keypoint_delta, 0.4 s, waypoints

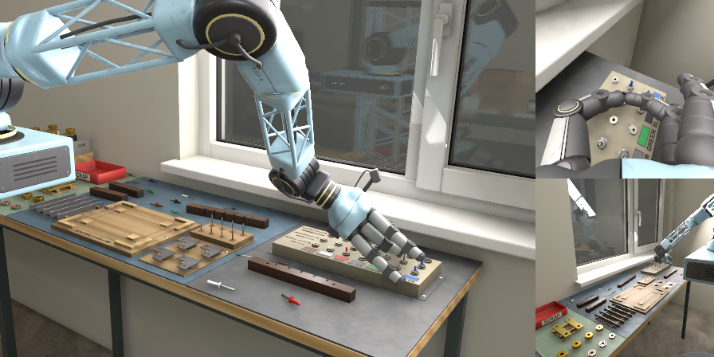R 292 447 1062, 83 52 -21, -21 -5 -98, 0, tips 0 -12 158, 30 94 177, 0 8 160, -30 97 176. Camera 509, 1 27 96, 100 -2 0

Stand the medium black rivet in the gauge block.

R500509500t500504497i500500500m500492496r500500500
